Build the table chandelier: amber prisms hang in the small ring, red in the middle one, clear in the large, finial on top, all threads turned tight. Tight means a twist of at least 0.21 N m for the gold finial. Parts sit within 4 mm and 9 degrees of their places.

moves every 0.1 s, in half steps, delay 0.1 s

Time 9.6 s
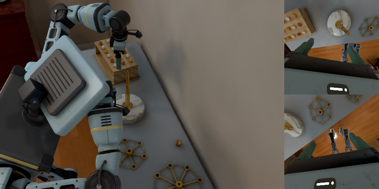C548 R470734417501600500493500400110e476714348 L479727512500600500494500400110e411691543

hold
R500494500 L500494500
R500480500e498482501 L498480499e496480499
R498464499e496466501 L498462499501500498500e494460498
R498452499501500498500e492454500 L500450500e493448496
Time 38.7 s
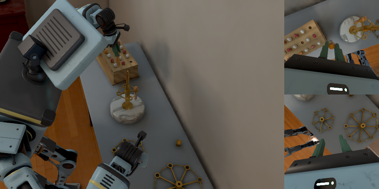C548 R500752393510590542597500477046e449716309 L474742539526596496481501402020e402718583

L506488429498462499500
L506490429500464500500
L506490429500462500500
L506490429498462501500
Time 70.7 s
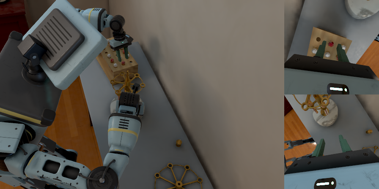C548 R495748446502589546600500494046e475715348 L480770563515597478417500445036e395716583

R512508397e460508417
R512510397498500499500e456508422
R512508397e454504430
R512508397496500501500e451504433
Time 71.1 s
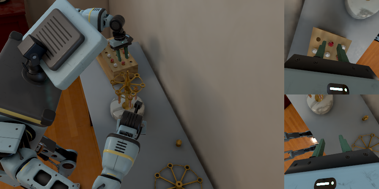C548 R497750426503589545600500494046e466716329 L480770563515597478417500445036e395716583

R510506401e451502440
R511508405e451502446
R509508421498500501500e460502459
R507504442
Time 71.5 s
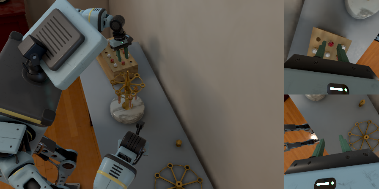C548 R499752401503590544600500494046e455717315 L480770563515597478417500445036e395716583

R504504472
R502500492
R500500500
hold
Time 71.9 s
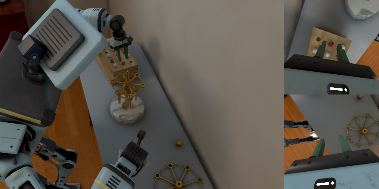C548 R500752393502590543600500494046e451717311 L480770563515597478417500445036e395716583

L500504500
L499518502
L499532504
L499536502
L499530502
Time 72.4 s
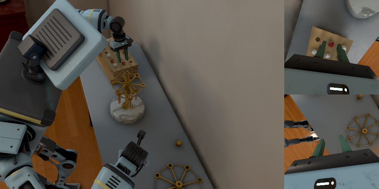C548 R500752393502590543600500494046e451717311 L480774563515597478417500445036e395717583

L500516500
hold
hold
L500500500500500500464
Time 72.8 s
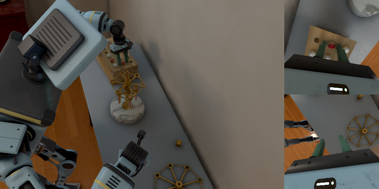C548 R500752393502590543600500494046e451717311 L480778563515597478417500445036e395717583

hold
hold
hold
L500496500
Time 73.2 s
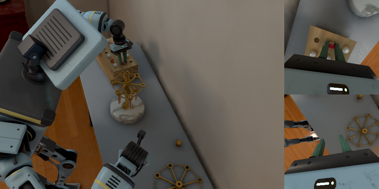C548 R500752393502590543600500494046e451717311 L480778563515597478417500445021e395717583

L500476500
L500452500
L500424500
L501406498
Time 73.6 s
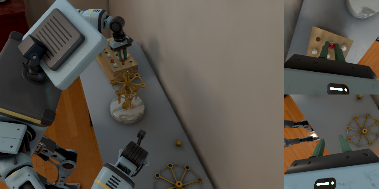C548 R500752393502590543600500494046e451717311 L480770563515597478417500445020e395717583

L502398492
L508402481
L519420456
L530438432
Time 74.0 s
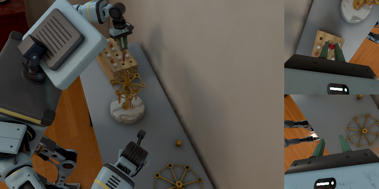C548 R500752393502590543600500494046e451717311 L481749560515597479417501445020e398715583

L537448415
L539452411
L539454411
L537454411e571464485
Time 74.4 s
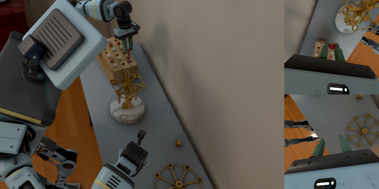C548 R500752393502590543600500494046e451717311 L489737541514597479417500445020e411708582

L537454411e571460477
L537458411e571458473
L537458415498500499500
L533470424
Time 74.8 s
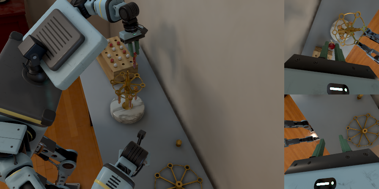C548 R500752393502590543600500494046e451717311 L497727522514597479417500445020e427698577

L520494452
L511516478
L504518495
hold
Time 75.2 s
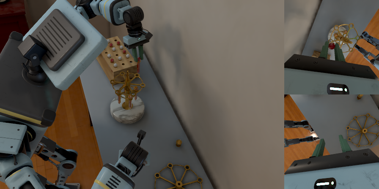C548 R500752393502590543600500494046e451717311 L501727512514597479417500445020e435693573

hold
hold
L495510503
L490526507
L493546504
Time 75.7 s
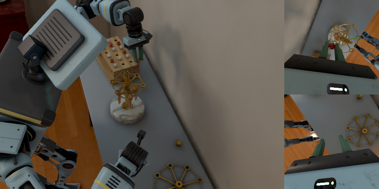C548 R500752393502590543600500494046e451717311 L501728513514597478417500445020e435694573

L500564500
L502576499e498526506
L501576498e498528506
L500560500e501522502
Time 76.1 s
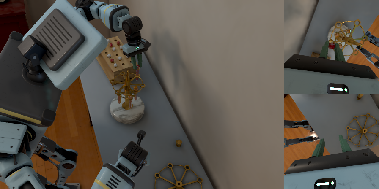C548 R500752393502590543600500494046e451717311 L500741513514597478417500445020e434698575

L500538500500500500513
L500518500
hold
hold
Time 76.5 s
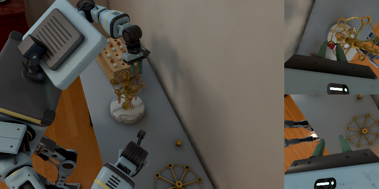C548 R500752393502590543600500494046e451717311 L500751513514597478417500445033e433702575

hold
hold
hold
hold
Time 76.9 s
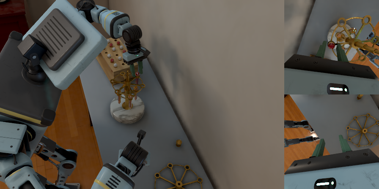C548 R500752393502590543600500494046e451717311 L500751513514597478417500445033e433702575

hold
hold
L497478503500500500503
L494458515
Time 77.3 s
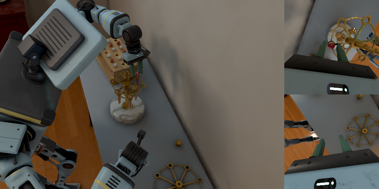C548 R500752393502590543600500494046e451717311 L500751513514597478417500445033e433702575

L479468542
L465490569
L455506583
L449514587
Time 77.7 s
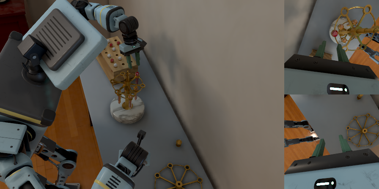C548 R500752393502590543600500494046e451717311 L494745524514597478417500445036e425702579

L446524584
L445532582
L443540579
L442544577
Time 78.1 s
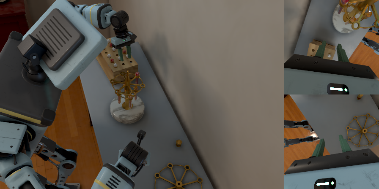C548 R500752393502590543600500494046e451717311 L483751543514596478417500445036e406711583

L441548574e418532497
L443548573502500501500e423522492
L444546569
L450544563
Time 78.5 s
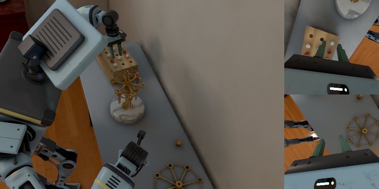C548 R500752393502590543600500494046e451717311 L470761559514596478417500445036e388718582

L466542544
L483536522
L493522508
hold
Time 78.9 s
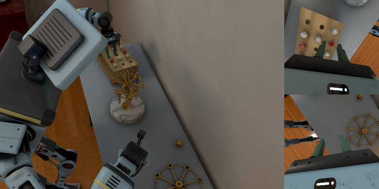C548 R500752393502590543600500494046e451717311 L463770567514597478417500445036e378722580

hold
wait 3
L502500499
hold
hold
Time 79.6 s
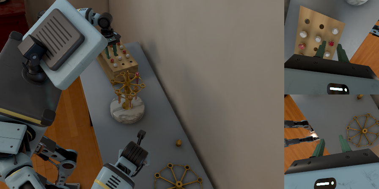C548 R500752393502590543600500494046e451717311 L464770567514597478417500445036e378722580

hold
L498516499
L498532499
L500536500
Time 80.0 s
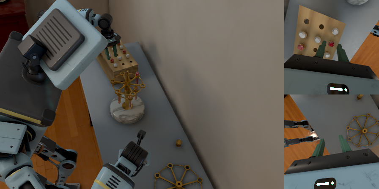C548 R500752393502590543600500494046e451717311 L463773567514597478417500445036e378722580

L500528500
L500516500
hold
hold
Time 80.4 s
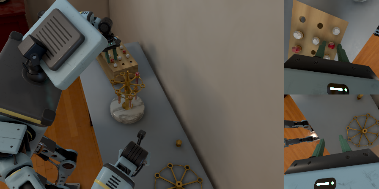C548 R500752393502590543600500494046e451717311 L463778567514597478417500445036e378722580

L500498500500500500464
hold
L500500500
hold
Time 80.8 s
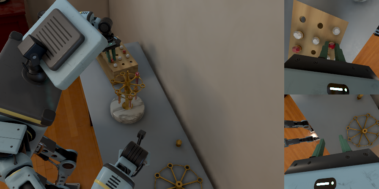C548 R500752393502590543600500494046e451717311 L463778567514597478417500445020e378722580

L500496500
L500478500
L500452500
L500426500
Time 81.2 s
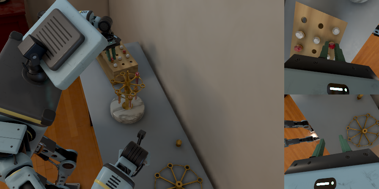C548 R500752393502590543600500494046e451717311 L463774567514597478417500445020e378722580

L501408498e507490504
L502398492500500500500
L505400485
L511414462500510500500
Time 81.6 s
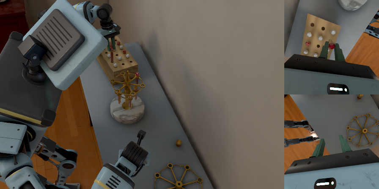C548 R500752393502590543600500494046e451718311 L464754566515597479417500445020e380721581

L519426437500522500500
L521436421500526500500
L521440414499526502500
L521442414498526501500
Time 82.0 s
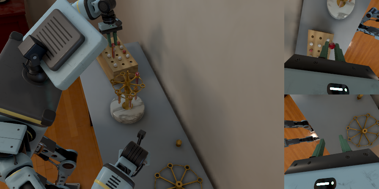C548 R500752393502590543600500494046e451718311 L467737552511597477409500458020e391717583

L523444415498524499500
L522448413498526499500
L518454409500526500500
L517462405500526500500
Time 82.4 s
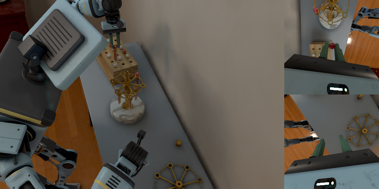C548 R500752393502590543600500494046e451718311 L472725533506597475403500477020e407708583

L515472400498526499500
L512484397498526499500e576464474
L510494397498526499500e576464468
L510500397498526499500e575466464
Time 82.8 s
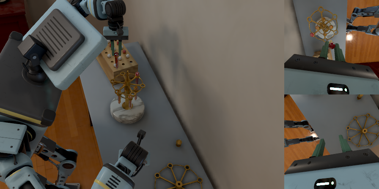C548 R500752393502590543600500494046e451717311 L474720510501597475400500497020e424698578

L509502398498524499500
L508508402500524500500
L506514416500522500500
L505522447498512499500
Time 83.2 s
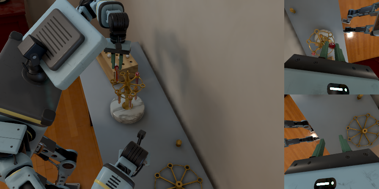C548 R500752393502590543600500494046e451717311 L476721491496597475401500514020e441690569

L502526478
L499518496
L499506502500500500500
hold
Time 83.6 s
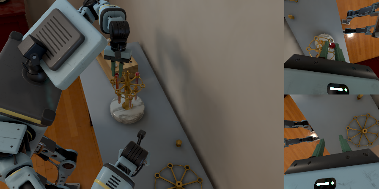C548 R500752393502590543600500494046e451717311 L476726483495597475402500519020e446689565

hold
L501512504e501514504
L500528506
L500548506
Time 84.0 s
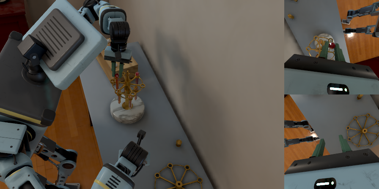C548 R500752393502590543600500494046e451717311 L476728484495597475402500519020e446691566

L499564504
L498576501
L498580501e500536508
L498564501
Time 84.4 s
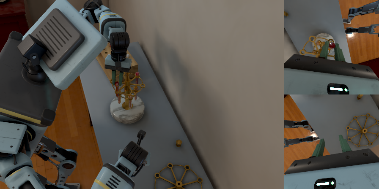C548 R500752393502590543600500494046e451717311 L476740484495597475402500519020e445696568

L498540501500500500513
L500518500
hold
hold
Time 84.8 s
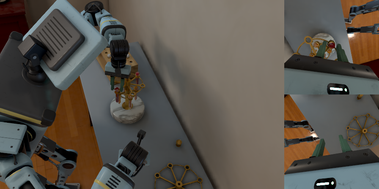C548 R500752393502590543600500494046e451717311 L476750485495597474402500519033e445700568

hold
hold
hold
hold
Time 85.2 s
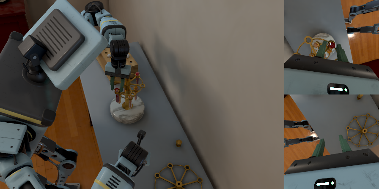C548 R500752393502590543600500494046e451717311 L476750484495597474402500519033e445700568

hold
L498478506500500500503
L497460516500496500500
L498468543500484500500
L496486570500474500500
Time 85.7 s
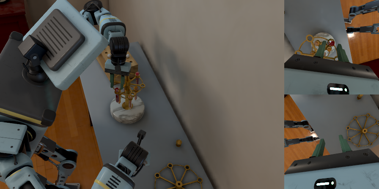C548 R500752393502590543600500494046e451717311 L476746486495597474402500518036e444699569

L492496590500468500500
L493498600500464500500
L493498602502464501500
L495500603502464501500
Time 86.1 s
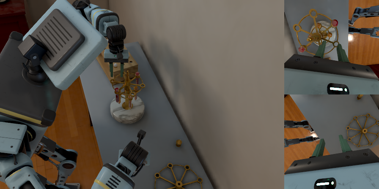C548 R500752393502590543600500494046e451718311 L475744504502596474400500495036e426703579

L497502601500464500500
L499506602500464500500
L502512601502464501500
L504516599502464501500e445520503
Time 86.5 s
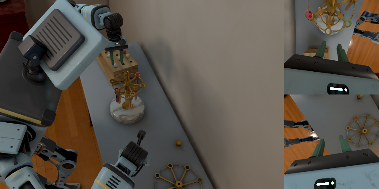C548 R500752393502590543600500494046e451718311 L474744527509596475405500467036e407710583

L509520598502464501500e451514502
L510524599502464501500e460510501
L510528599502464501500e469510499
L512526600500464500500e473508498
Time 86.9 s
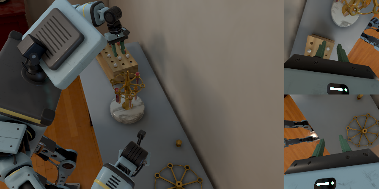C548 R500753393502590543600500494046e451717311 L476749549515597479418500443036e396714583

L512526600501464498500
L510526601502464499500
L510526599502464501500
L511530591500466500500
